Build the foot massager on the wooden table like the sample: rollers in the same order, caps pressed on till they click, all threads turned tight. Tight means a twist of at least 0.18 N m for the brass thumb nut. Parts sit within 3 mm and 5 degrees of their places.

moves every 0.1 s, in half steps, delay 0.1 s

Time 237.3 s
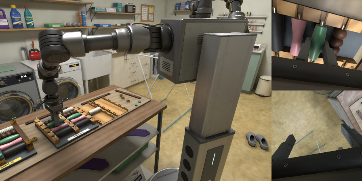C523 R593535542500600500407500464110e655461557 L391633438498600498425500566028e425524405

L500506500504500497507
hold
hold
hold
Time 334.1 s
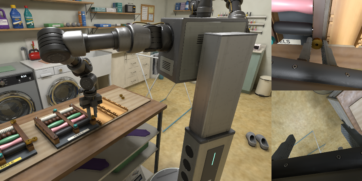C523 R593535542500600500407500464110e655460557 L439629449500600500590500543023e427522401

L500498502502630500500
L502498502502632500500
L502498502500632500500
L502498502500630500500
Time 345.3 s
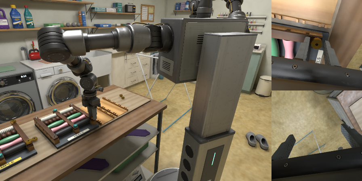C523 R593535542500600500407500464110e655460557 L439627449500600500572500431033e427522401

L518472539500476500500
L532484575500450500500
L542494602500426500500
L544498613498412500500
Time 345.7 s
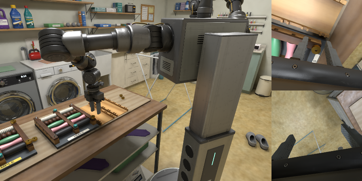C523 R594535541500600500407500464110e655460557 L445623461500600501589500455040e423525412

L548500615498404500500e473524647
L548500611500402500500e485514644
L548498611500402500500
L548498611500402500500
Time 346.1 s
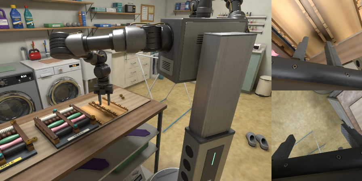C523 R593535542500600500407500464110e655460557 L453624481500600500599500511040e419528434

L548498611500402500500
L546500611500402500500
L546500611500404500500e532498624
L546500611500404500500e540490622
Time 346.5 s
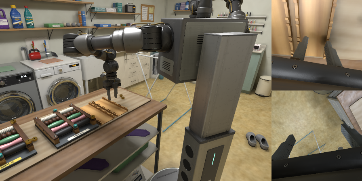C523 R593535542500600500407500464110e655460557 L462623503500600500572500570040e422531460

L546498611500402500500e546490615
L547502609502402500500
L544516605502404500500
L539532590500412500500
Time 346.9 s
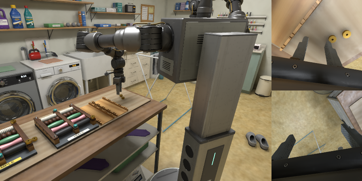C523 R594535542500600500407500464110e655460557 L472624528500600500505500600040e433532488

L525544560500428500500
L512546526500448500500
L501532506502470500500
hold
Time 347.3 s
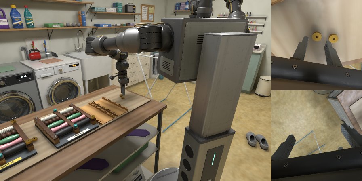C523 R593535542500600500407500464110e655460557 L476633536500600500466500594040e439539494

hold
hold
hold
L500530500500502500500
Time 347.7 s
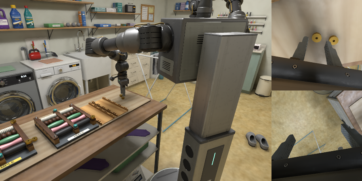C523 R593535542500600500407500464110e655460557 L475633536500600500466500594040e439539494

L500554498
L501552496500502500500
L500524500
L500506502
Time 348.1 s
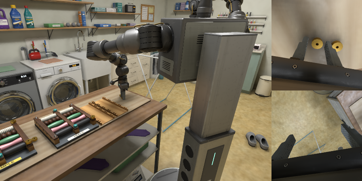C523 R593535542500600500407500464110e655460557 L475641536500600500467500594040e441544494

hold
hold
L500500500500500500460
hold
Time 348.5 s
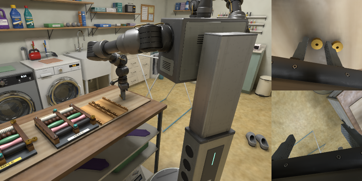C523 R593535542500600500407500464110e655460557 L475641536500600501467500594040e441544494

hold
hold
hold
hold
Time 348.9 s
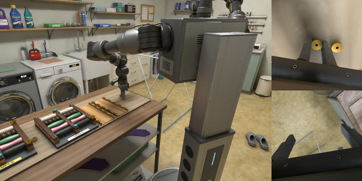C523 R593535542500600500407500464110e655460557 L475641536500600500467500594023e441544494

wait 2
L500484498
L500466498500496500500
L498436498500480500500e488456500
L489416494500458500500e481432498
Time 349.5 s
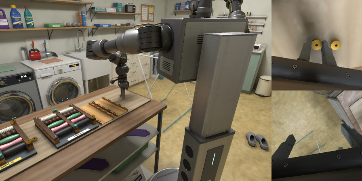C523 R593535542500600500407500464110e655460557 L475635535500600501462500593023e439540494

L461418478500436500500e466430472
L434438459498422500500e454444444
L413464447498418498500e450462425
L404480442500416498500e452474416
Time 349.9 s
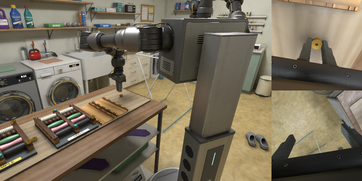C523 R594535542500600500407500464110e655460557 L464622529500600500423500564023e431528484

L402492441500416500500e457488413
L402494443500414500500e463496412
L405494444500416500500e469498412
L404494442500416500500e473496412
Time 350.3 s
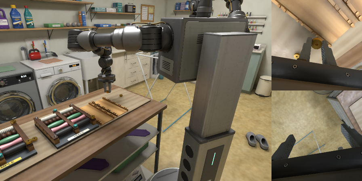C523 R593535542500600500407500464110e655460557 L445620517500600500401500511023e423527466

L404494440500416500500e479496417
L404494440500416500500e483492426
L404492442500416500500e487494429
L404494442498416500500e492496434
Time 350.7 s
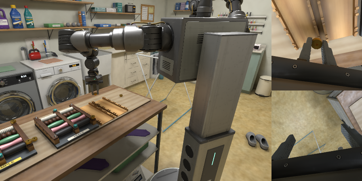C523 R593535542500600500407500464110e655460557 L426619506500600501411501454023e420525450

L402492443498416500500
L405494444500418500500
L409494445500420502500
L414494449500424502500
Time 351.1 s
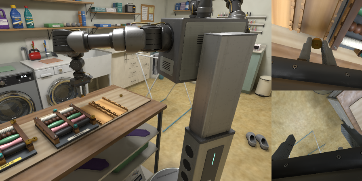C523 R593535542500600500407500464110e655460557 L406618494500600501451501413023e419525440

L432496457500440500500
L451496469500456500500
L475498487498478502500
L491498496
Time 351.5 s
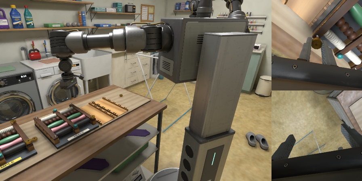C523 R593535542500600500407500464110e655460557 L396618487500600500482500402023e419525436

L500500500500500500500
hold
hold
L502508500500500500500
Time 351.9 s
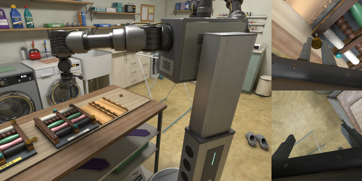C523 R593535542500600500407500464110e655460557 L396618487500600500482500402023e419525436

L502520502
L502532502
L500536500
L500530500
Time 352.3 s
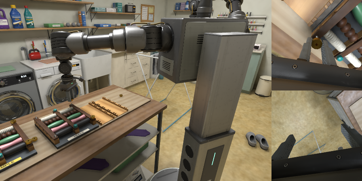C523 R593535542500600500407500464110e655460557 L396623488500600500483500402023e419528438

L500518500
L500510500
L502508500
L502506500
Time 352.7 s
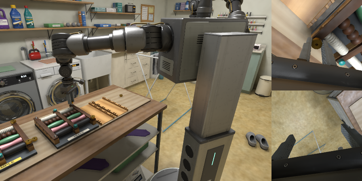C523 R593535542500600500407500464110e655460557 L396626487500600500483500402023e419529439

hold
hold
L500500500
hold
L500502500
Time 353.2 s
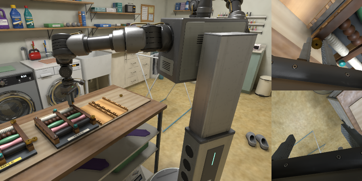C523 R593535542500600500407500464110e655460557 L396627487500600500482500402023e419529439

L500504500
L500506500500524500500
L500502500500570500500e499492504
L500502500500608500500
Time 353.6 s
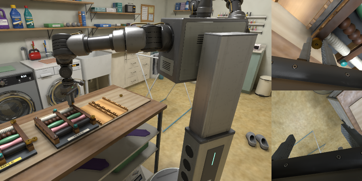C523 R594535542500600500407500464110e655460557 L396627487500600500464500407023e419529439

L500502502500622500500
L500502502500622500500
L500502502500624500500e500486508
L500502502500624500500
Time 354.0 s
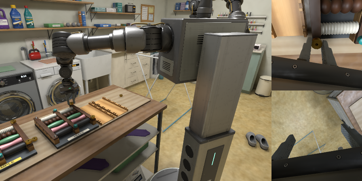C523 R593535542500600500407500464110e655460557 L396627487500600500407500464023e419527440

L500502502500626500500
L500502502500626500500
L500502502500624500500
L502502502502622500500
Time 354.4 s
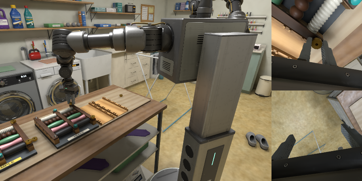C523 R593535542500600500407500464110e655460557 L396627487500600500412500547023e419525441

L502502502502624500500e499488504
L502502502500624500500
L502502502500624500500
L502502502500624500500
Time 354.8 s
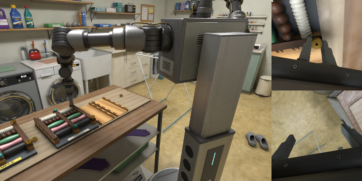C523 R593535542500600500407500464110e655460557 L396627487500600500477500597023e419523442

L502502502500624500500e502504498
L502502502500622500500
L502500502500624500500
L502500500500624500500e500500500
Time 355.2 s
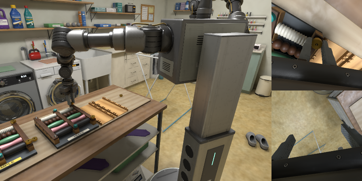C523 R593535542500600500407500463110e655461556 L396627488500600500558500581023e419523442

L502500500500624500500
L502500500500622500500
L502500500500624500500e500506498
L502500500500624500500
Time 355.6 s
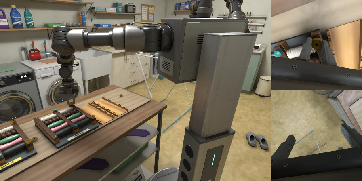C523 R593535542500600500407500464110e655460557 L396627488500600500600500509023e419523442

L502500500500624500500
L502500500500624500500
L500500500500624500500
L500500500500600500500
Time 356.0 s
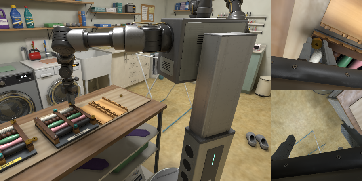C523 R593535542500600500407500464110e655460557 L396627488500600500573500431023e419523443

L500500500500560500500
L500500500500526500510
L500500500500508500508
hold
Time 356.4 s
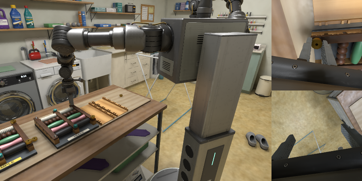C523 R593535542500600500407500464110e655460557 L396628488500600500551500414034e419522443

hold
hold
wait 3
L500504500
L500506500500492500500
